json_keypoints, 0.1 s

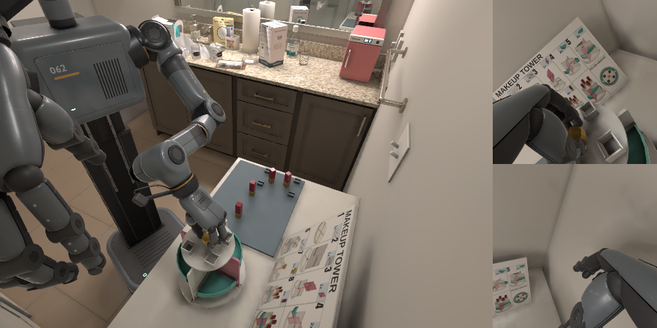R 701 -171 578, -3 24 -97, 86 -49 -14, 96, tips 17 -13 122, 29 106 123, 6 107 125, -18 107 121. L 608 4 210, 0 -1 -100, -96 -28 1, 18, tips 17 -29 123, 25 -63 124, 6 -64 124, -13 -40 64. Camera 910 -172 769, -52 52 -68, 69 72 3
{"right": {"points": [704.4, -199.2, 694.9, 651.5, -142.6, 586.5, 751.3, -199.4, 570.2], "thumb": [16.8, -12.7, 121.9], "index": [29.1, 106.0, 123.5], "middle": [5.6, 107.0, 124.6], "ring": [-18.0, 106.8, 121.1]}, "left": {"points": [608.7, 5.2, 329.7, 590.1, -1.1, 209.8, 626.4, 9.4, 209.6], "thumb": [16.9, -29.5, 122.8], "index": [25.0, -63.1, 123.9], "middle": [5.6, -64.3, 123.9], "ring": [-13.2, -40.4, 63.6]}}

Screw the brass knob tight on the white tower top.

{"right": {"points": [704.9, -196.7, 694.9, 651.9, -140.2, 586.4, 751.7, -197.1, 570.1]}, "left": {"points": [609.3, 7.5, 329.6, 596.9, 8.3, 209.7, 619.7, 3.8, 209.5], "thumb": [21.1, -63.6, 107.7], "index": [24.0, -45.2, 117.9], "middle": [5.6, -46.3, 115.9], "ring": [-13.2, -40.4, 61.3]}}
